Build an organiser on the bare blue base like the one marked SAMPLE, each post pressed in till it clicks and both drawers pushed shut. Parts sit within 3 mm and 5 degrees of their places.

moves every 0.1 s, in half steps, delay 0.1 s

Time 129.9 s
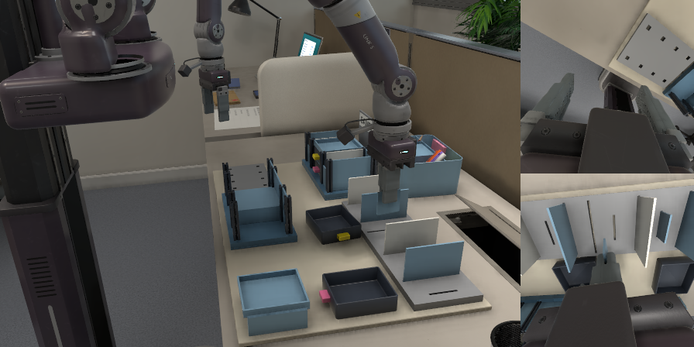C523 R555603459501600501529500404002e511494449 L463590573500600500548500412094e462463573

R420474545501460502500
R420478545501460502500
R422480544500462503500
R420480545500462503500
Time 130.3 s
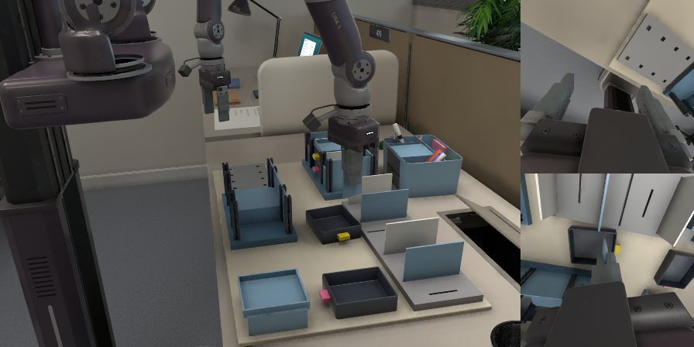C523 R539598469501600501555500416002e504482456 L463590573500600499548500412094e462463573

R420478545501462502500
R420478545500460500500
R422480544500460500500
R422480544500462503500
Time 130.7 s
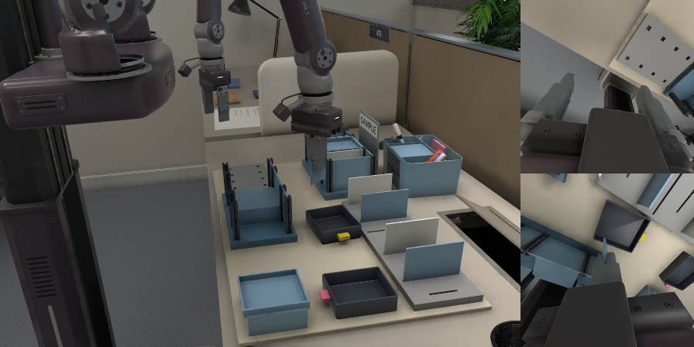C523 R522594479501600500576499435002e496474464 L463590573500600499548500412094e462463573

R422478544500462503500
R420478545500460500500
R422480544500460500500
R420480542501462502500
